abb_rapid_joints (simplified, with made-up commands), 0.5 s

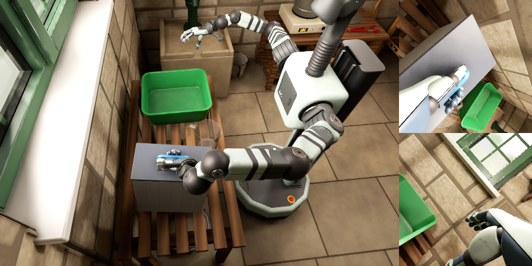R joints 138 109 59 104 38 -7 -103, 489 -487 239, 56 11 -82, 81 15 57, 81, tips 12 -10 103, 18 89 104, 3 89 105, -11 90 102. L joints 120 42 71 47 67 -64 28, 607 249 389, 15 -99 3, -27 -1 96, 0, tips 54 -80 67, 18 -56 79, 4 -47 74, -10 -45 73. Torso joints 619. Camera 567 677 1041, -7 -58 -81, -99 11 1
T_ROB_R: MoveAbsJ [138.4,109.0,59.0,103.7,38.1,-6.5,-102.7], v10, fine, tool0;
T_ROB_R: g_MoveTo 80.6;
T_ROB_R: Set_thumb [12.2,-10.2,103.3];
T_ROB_R: Set_index [17.8,89.4,104.1];
T_ROB_R: Set_middle [3.5,89.5,105.2];
T_ROB_R: Set_ring [-10.7,90.2,101.9];
T_ROB_L: MoveAbsJ [119.6,42.1,71.1,47.2,67.3,-64.0,28.2], v10, fine, tool0;
T_ROB_L: g_MoveTo 0.0;
T_ROB_L: Set_thumb [54.2,-80.0,66.8];
T_ROB_L: Set_index [18.4,-55.6,78.5];
T_ROB_L: Set_middle [4.2,-47.1,73.5];
T_ROB_L: Set_ring [-10.3,-45.3,73.1];
Set_torso [619.1];

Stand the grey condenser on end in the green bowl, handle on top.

T_ROB_R: MoveAbsJ [138.3,109.2,59.1,103.8,38.2,-6.5,-102.8], v10, fine, tool0;
T_ROB_R: g_MoveTo 80.4;
T_ROB_R: Set_thumb [12.2,-9.9,103.3];
T_ROB_R: Set_index [17.7,88.6,103.9];
T_ROB_R: Set_middle [3.4,89.0,105.2];
T_ROB_R: Set_ring [-10.6,89.8,101.9];
T_ROB_L: MoveAbsJ [130.5,36.7,63.1,41.0,67.4,-76.8,35.0], v300, fine, tool0;
T_ROB_L: Set_thumb [54.0,-79.9,67.2];
T_ROB_L: Set_index [19.1,-47.6,73.1];
T_ROB_L: Set_middle [4.2,-47.0,73.4];
T_ROB_L: Set_ring [-10.2,-45.1,72.3];
